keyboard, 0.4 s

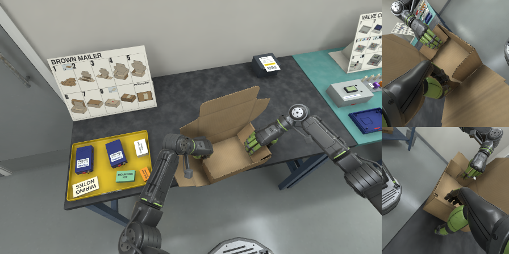R 290 810 407, -10 99 -5, -93 -11 -35, 80, tips 14 -1 124, 21 95 126, 4 95 125, -13 95 122, -28 96 107. L 37 793 367, -5 99 16, -96 -1 -27, 0, tips 15 -38 123, 23 -50 124, 5 -49 126, -10 -43 56, -22 -42 51. Base. Camera 848, -1 84 54, 100 1 0

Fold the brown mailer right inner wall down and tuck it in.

R> a1 f4 w10 k1 q8 j1 x1 index 0 1 0
